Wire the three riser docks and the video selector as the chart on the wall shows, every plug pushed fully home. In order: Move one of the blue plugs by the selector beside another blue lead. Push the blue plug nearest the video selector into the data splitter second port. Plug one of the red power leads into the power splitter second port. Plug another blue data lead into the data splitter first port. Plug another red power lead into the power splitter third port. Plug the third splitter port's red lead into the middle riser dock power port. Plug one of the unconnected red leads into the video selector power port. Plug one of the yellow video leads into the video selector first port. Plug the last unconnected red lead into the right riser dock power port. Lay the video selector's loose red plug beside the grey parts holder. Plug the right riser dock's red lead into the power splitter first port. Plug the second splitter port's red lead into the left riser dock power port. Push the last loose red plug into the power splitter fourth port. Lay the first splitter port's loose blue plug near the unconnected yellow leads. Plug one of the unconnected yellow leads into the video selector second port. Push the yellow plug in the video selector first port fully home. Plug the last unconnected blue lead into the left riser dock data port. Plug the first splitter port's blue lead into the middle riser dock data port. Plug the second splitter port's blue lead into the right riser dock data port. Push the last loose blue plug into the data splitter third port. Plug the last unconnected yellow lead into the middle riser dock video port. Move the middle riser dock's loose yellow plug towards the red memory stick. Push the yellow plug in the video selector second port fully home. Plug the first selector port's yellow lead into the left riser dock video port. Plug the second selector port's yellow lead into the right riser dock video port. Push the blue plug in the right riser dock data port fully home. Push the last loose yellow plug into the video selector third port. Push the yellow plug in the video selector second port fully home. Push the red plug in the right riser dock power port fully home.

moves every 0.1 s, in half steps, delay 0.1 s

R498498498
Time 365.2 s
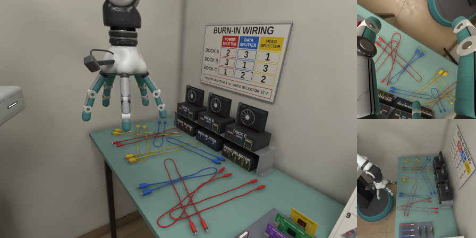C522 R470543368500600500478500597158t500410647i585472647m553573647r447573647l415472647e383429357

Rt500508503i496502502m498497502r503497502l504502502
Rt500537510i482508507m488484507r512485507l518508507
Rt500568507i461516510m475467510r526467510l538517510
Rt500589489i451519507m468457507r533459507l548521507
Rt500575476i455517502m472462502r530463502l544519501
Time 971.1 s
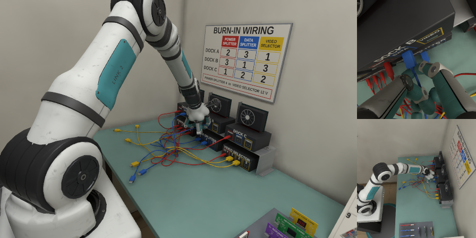C522 R535599478534585540434552445039t500528599i508498645m516522608r484522608l488496646e477488376

Ri508495500l491497500
Ri509495500l492497499
Ri506498500l498499500
Ri502500501l501500501
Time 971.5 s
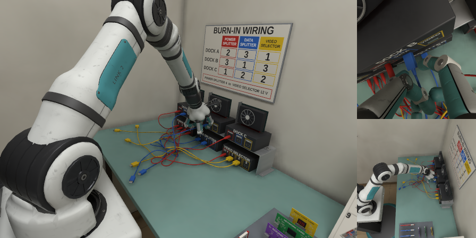C522 R536598478534585540435552446039t500528599i519493645m516522608r484522608l478493646e478488376

Rl503501501
hold
Ri499500501
hold
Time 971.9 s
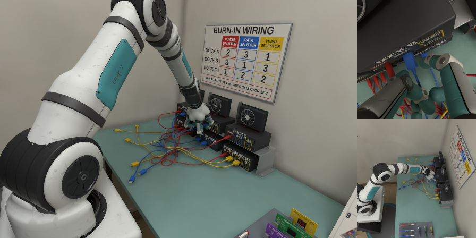C522 R536598478534585540435553446039t500528599i519494647m516522608r484522608l480493647e477488376

hold
R485476487
R468452474500502500500
R445438458498514500500
R425442446494528500500
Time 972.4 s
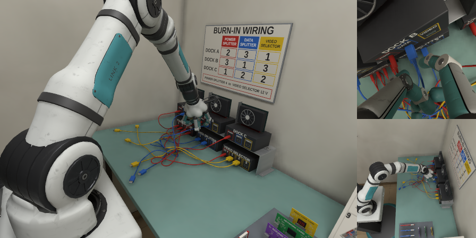C522 R529590473536585538432552448039t500528600i519494647m516522608r484522608l480493647e472481370

R423460440492536499500
R431484439492540497500
R442500446492548497500
R450504456494554500500
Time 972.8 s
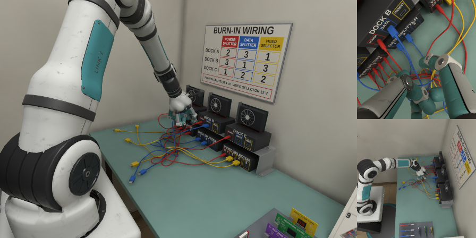C522 R514585461547586521420551468039t500528599i519494647m516522608r484522608l480493647e463476364

R457508461496558502500
R459508463496560502500
R461508463496558502500
R463508465498558504500
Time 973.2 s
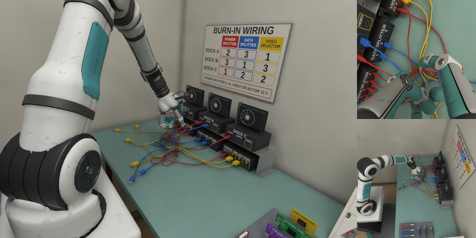C522 R505587452550587498413550504039t500528599i519494647m516522608r484522608l480493647e459478368

R465510467500558504500
R467512466500558502500
R467512468500558502500
R468514470500556504500
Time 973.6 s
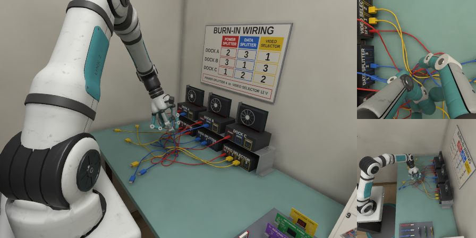C522 R497590445543588478423548541039t500528600i519494647m516522608r484522608l480493647e458481373

R470516472500556504500
R472518472500558502500
R474520476502558502500
R474522478502556502500
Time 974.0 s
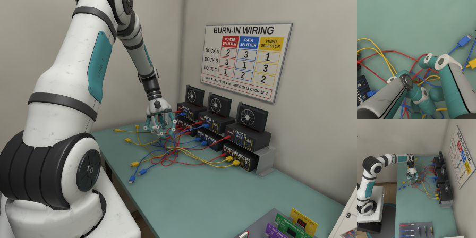C522 R490594439528589463447547571039t500528599i519494647m516522608r484522608l480493647e460484377

R476524480502556502500
R476528482502558502500
R477530484502558502500
R477532484502556502500
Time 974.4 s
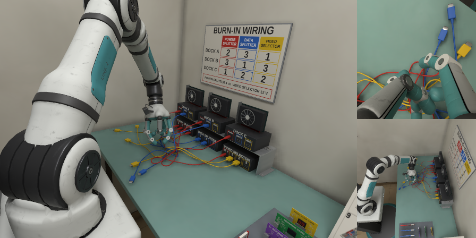C522 R484601435510589456482545587039t500528600i519494647m516522608r484522608l480493647e463487380

R479532486504556502500
R479532488504556502500
R479530488504552500500
R483526487502546500500
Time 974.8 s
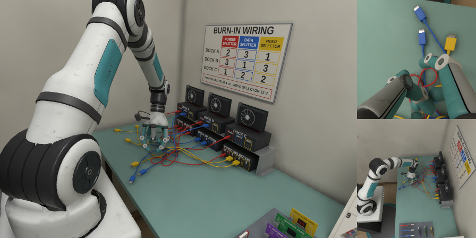C522 R479608433491590458519543588039t500528599i519494647m516522608r484522608l480493647e466489381

R487518489502534500500
R491512493502522500500
R494506496502512500500
hold
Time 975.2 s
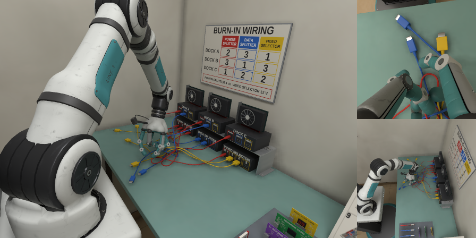C522 R477612432484591461536542583039t500528600i519494647m516522608r484522608l480493647e467489381

R500498498
hold
R500500494500502502500
R494514480500512502500
R491528467500522500500
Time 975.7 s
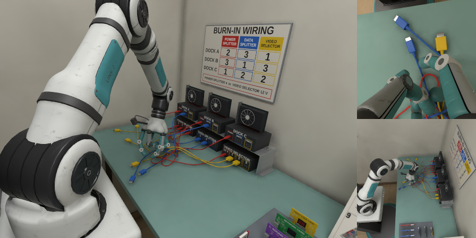C522 R477613431482591462537542582039t500528599i519494647m516522608r484522608l480493647e468489381

R489534459500526500500
R489534461500526500500
R492530475500516500500
R497526490
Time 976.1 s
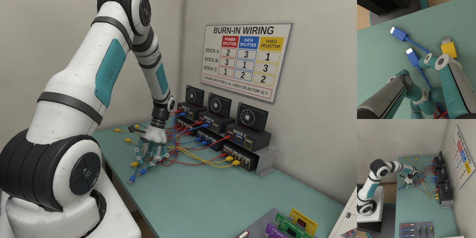C522 R474620424476590465552543574039t500528600i519494647m516522608r484522608l480493647e469489380

R500520498
R500512498
hold
hold
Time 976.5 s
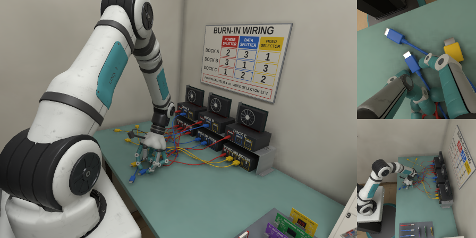C522 R474624424475590465552543574039t500528599i519494647m516522608r484522608l480493647e470490382

hold
Ri488504496l512504497
Ri483506490l517506491
Ri482506489l517506490
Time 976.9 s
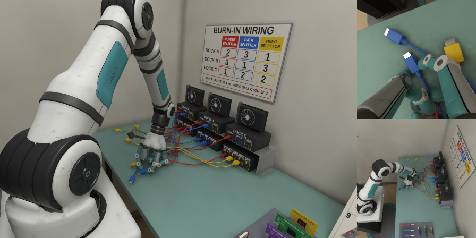C522 R474624424475590465552543574039t500528600i514496645m516522608r484522608l485496646e470490382

Ri482505488l518505488
Ri481502488l518503489
Ri481501488l518502489
Ri481500488
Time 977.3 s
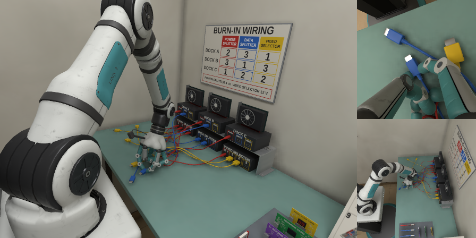C522 R474624424475590465552543574039t500528600i513499644m516522608r484522608l486499645e470490382

hold
hold
R500488498
R500476498
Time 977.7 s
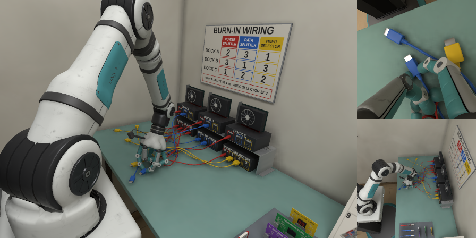C522 R474623424475590465552543574039t500528599i513499644m516522608r484522608l486499645e470490381

R500462498
R500456498
R500470496
R500488498
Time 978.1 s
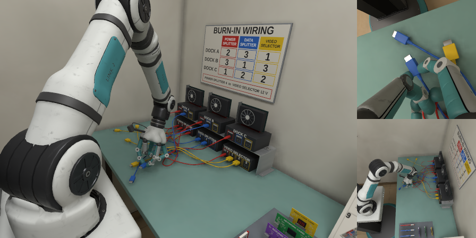C522 R474616424475591466552542574039t500528600i513499644m516522608r484522608l486499645e469486377

hold
hold
hold
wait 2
R500474500500494500500
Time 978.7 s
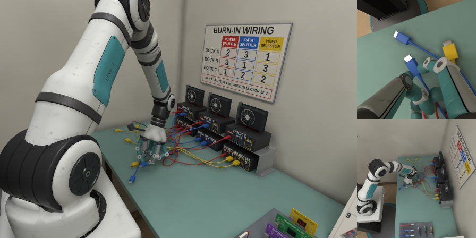C522 R474616424475590465552543574039t500528600i513498644m516522608r484522608l486499645e469486377

R500452506500486500500
R501452516500468500500
R502464526500452500500
R502474530498444500500
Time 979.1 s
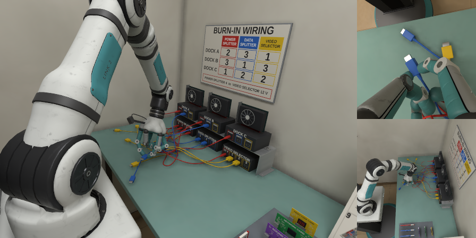C522 R475607427484590461534543584039t500528600i513498644m516522608r484522608l486499645e465485376

R504480530498442500500
R504482528500442500500
R508482523500444500500
R512482519498444498500
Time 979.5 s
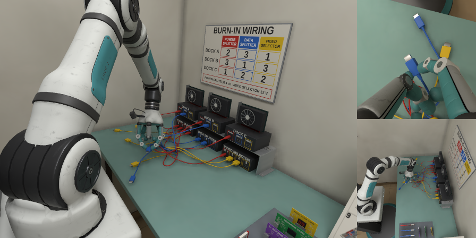C522 R477603434502590456495544590039t500528599i513498644m516522608r484522608l486499645e461486380

R513480517498444498500
R517480513500444500500
R523478510500444500500
R529478506498444498500
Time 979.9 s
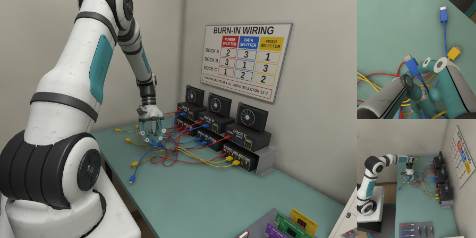C522 R481599437520590460458545579039t500528600i513498644m516522608r484522608l486499645e458485378

R532478501500442498500
R538482497500442498500
R544484493500444498500
R551488488500444498500
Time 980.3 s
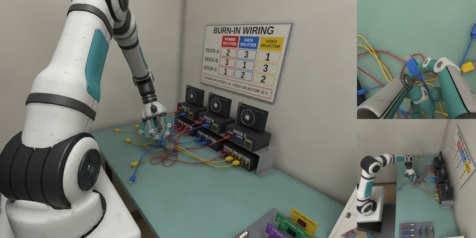C522 R490596438536589472429546554039t500528599i513498644m516522608r484522608l486499645e458480373

R555490482500444498500
R561494479500444498500
R565496479500444498500
R567498485502444498500
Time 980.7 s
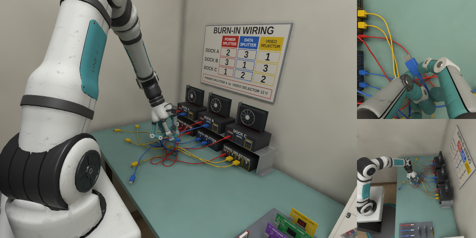C522 R504595435545589489413546519039t500528600i513499644m516522608r484522608l486499645e460475363

R565498491502442498500
R562498501500442498500
R559500513500444498500
R556502528502444498500
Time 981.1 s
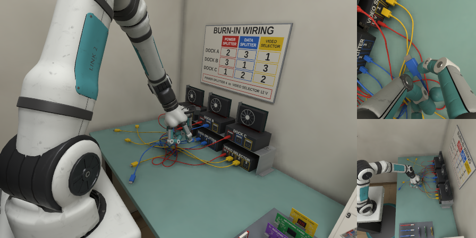C522 R518595436546588510414547480039t500528599i513499644m516522608r484522608l486499645e464472357

R555506542502444498500
R559518560502452498500
R560534573502462500500
R554556578502478500500
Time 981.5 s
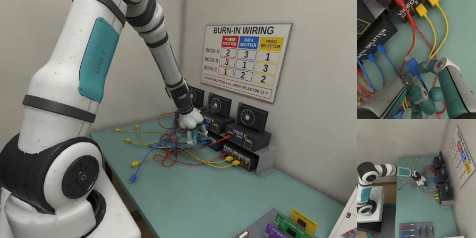C522 R531600449540588526427548451039t500528600i513499644m516522608r484522608l486499645e472477364

R546572571
R535580559
R526578546502500500500
R515560533
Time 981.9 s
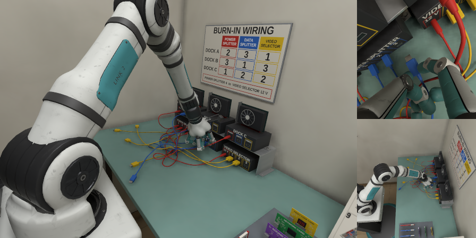C522 R539616463539588528429548448039t500528599i513499644m516522608r484522608l486499645e481492379

R506536524
R501516514
hold
hold
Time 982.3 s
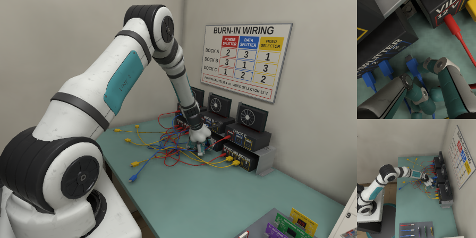C522 R540622467539588528429548449039t500528600i513499644m516522608r484522608l486499645e482496383

hold
hold
hold
hold
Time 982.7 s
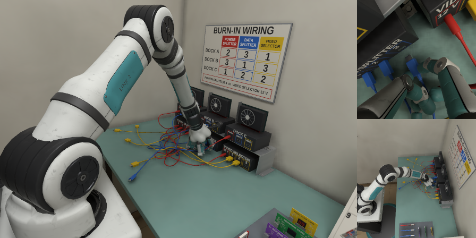C522 R540622467539588528429548449039t500528600i513499644m516522608r484522608l486499645e482496383

hold
hold
hold
hold
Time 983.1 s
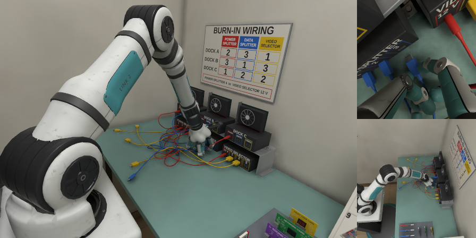C522 R540622467539588528429548449039t500528599i513499644m516522608r484522608l486499645e482496383

hold
hold
hold
hold
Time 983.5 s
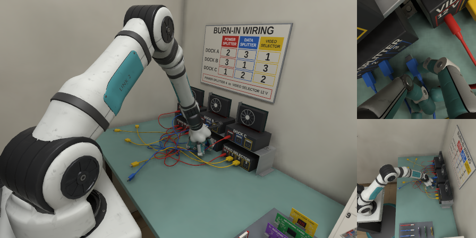C522 R540622467539588528429548449039t500528600i513499644m516522608r484522608l486499645e482496383

hold
hold
hold
hold
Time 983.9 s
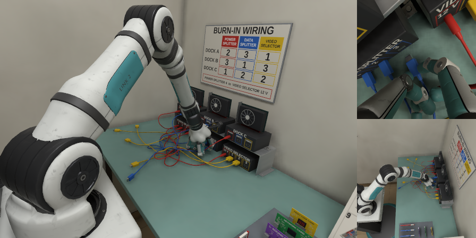C522 R540622467539588528429548449039t500528599i513499644m516522608r484522608l486499645e482496383

hold
hold
hold
R506496504506500500500
R513496507512500499500
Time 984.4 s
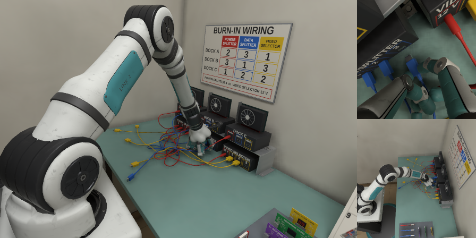C522 R540622467539587530429549450039t500528600i513499644m516522608r484522608l486499645e482496383

R513496507
R510496505
R508496505502500500500
R508498503
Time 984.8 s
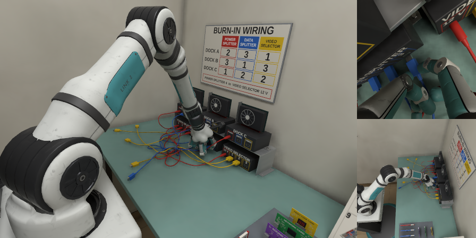C522 R543621469539586533429551452039t500528599i513499644m516522608r484522608l486499645e484497383

R508498501
R506498502
R504498502
hold
